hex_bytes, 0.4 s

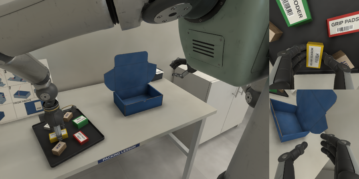R 248 372 928, -79 47 39, 2 -62 78, 37, tips 0 -28 145, 23 26 147, 0 26 147, -23 27 146. L -339 552 566, -3 100 6, 49 7 -87, 37, tips 0 28 144, 23 -27 146, 0 -27 146, -23 -26 147. Base. Camera 577, 1 48 88, 100 -2 0

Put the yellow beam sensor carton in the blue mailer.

8027FF7FC800800800B5B8008008008008008008008008008008008008F078F4FE82180B8DAD16800800800800800800800800800800800800800800800
